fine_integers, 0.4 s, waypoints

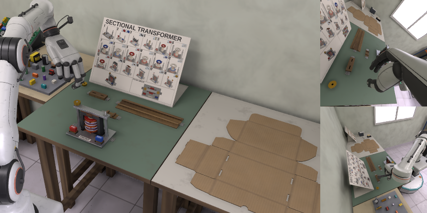R 640 117 104, -1 0 -100, -42 -91 1, 36, tips 21 38 176, 34 95 178, 9 95 178, -14 58 94, -31 55 84. Base. Camera -436 -604 899, 77 24 -58, 33 -94 5
64042,11703,10396,30623,-6801,-182,3571,2067,3803,17649,3357,9468,17782,905,9541,17778,-1390,5756,9361,-3055,5530,8434,0,0,0

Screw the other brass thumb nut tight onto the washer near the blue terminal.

76291,14368,6151,31388,648,24,3573,2081,3800,17646,3355,9473,17780,903,9547,17774,-1394,5761,9359,-3041,5545,8394,-6,0,0
